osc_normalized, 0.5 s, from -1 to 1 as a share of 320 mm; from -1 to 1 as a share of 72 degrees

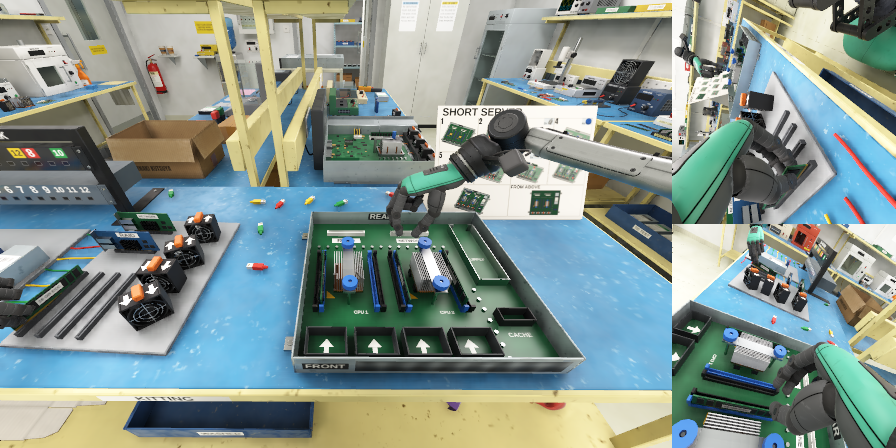R 539 -138 120, -16 15 -98, 24 96 11, 15, tips 15 32 124, 24 62 125, 6 62 126, -10 40 66, -22 40 59. L 398 542 49, 50 -2 -87, 5 100 1, 2, tips 15 -38 125, 24 -54 126, 6 -54 126, -10 -40 66, -21 -39 60. Base. Camera 160 0 430, 79 0 -62, 0 -100 0

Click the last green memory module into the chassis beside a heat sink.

[0.124, 0.168, -0.050, 0.045, 0.054, 0.144, 0.69, 0.000, 0.000, 0.000, 0.000, 0.000, 0.000, 0.000, 0.000, 0.000, 0.000, 0.000, 0.000, 0.000, 0.000, 0.000, 0.020, -0.195, 0.223, 0.000, 0.000, 0.000, 0.99, 0.008, -0.056, -0.028, -0.006, 0.026, -0.011, -0.003, 0.027, -0.015, 0.000, 0.001, -0.012, 0.001, 0.000, -0.013, 0.000, 0.000, 0.000]
